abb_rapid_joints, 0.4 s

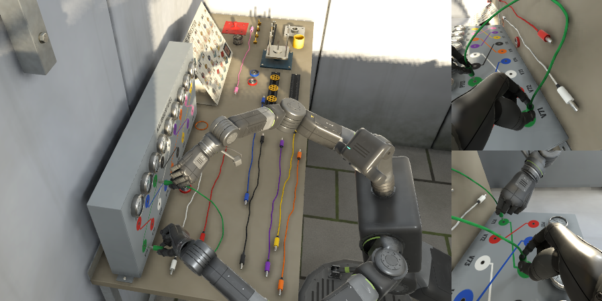R joints 126 10 -84 60 95 -44 -49, 729 79 190, 76 8 -64, 0 99 13, 3, tips 14 34 125, 16 59 125, 6 45 62, -10 43 56, -22 42 51. L joints 113 48 -79 76 106 -52 -85, 731 239 73, 77 4 -64, 1 100 7, 3, tips 14 -34 125, 16 -59 126, 6 -45 62, -10 -43 56, -22 -42 51. Torso joints 109. Base. Camera 429 893 1182, 12 -70 -71, -99 -16 0
T_ROB_R: MoveAbsJ [126.3,10.3,-83.6,60.3,95.0,-43.7,-49.2], vmax, fine, tool0;
T_ROB_R: g_MoveTo 2.6;
T_ROB_R: Set_thumb [14.4,34.2,124.5];
T_ROB_R: Set_index [16.3,58.8,125.1];
T_ROB_R: Set_middle [6.4,44.8,62.5];
T_ROB_R: Set_ring [-10.3,43.3,55.6];
T_ROB_R: Set_little [-22.1,41.9,50.9];
T_ROB_L: MoveAbsJ [112.9,48.1,-79.0,76.1,106.1,-51.5,-85.2], vmax, fine, tool0;
T_ROB_L: g_MoveTo 2.7;
T_ROB_L: Set_thumb [14.2,-34.2,124.5];
T_ROB_L: Set_index [15.7,-58.7,125.7];
T_ROB_L: Set_middle [6.5,-45.2,62.4];
T_ROB_L: Set_ring [-10.4,-43.1,55.9];
T_ROB_L: Set_little [-22.1,-41.8,51.0];
Set_torso [109.2];
Set_base [0.0,0.0,0.0];

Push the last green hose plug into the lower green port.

T_ROB_R: MoveAbsJ [125.3,8.1,-81.8,54.9,96.7,-44.5,-54.5], vmax, fine, tool0;
T_ROB_R: g_MoveTo 0.0;
T_ROB_R: Set_thumb [15.7,46.4,121.0];
T_ROB_R: Set_index [18.0,47.2,121.0];
T_ROB_R: Set_middle [6.3,44.8,62.9];
T_ROB_R: Set_ring [-10.6,42.7,55.8];
T_ROB_R: Set_little [-21.6,41.8,50.7];
T_ROB_L: MoveAbsJ [112.4,45.5,-78.0,71.3,107.3,-52.7,-88.4], vmax, fine, tool0;
T_ROB_L: g_MoveTo 0.0;
T_ROB_L: Set_thumb [14.2,-47.2,120.5];
T_ROB_L: Set_index [18.0,-44.3,120.7];
T_ROB_L: Set_ring [-10.2,-42.6,56.0];
T_ROB_L: Set_little [-21.4,-41.0,50.9];
Set_base [0.0,0.1,0.0];
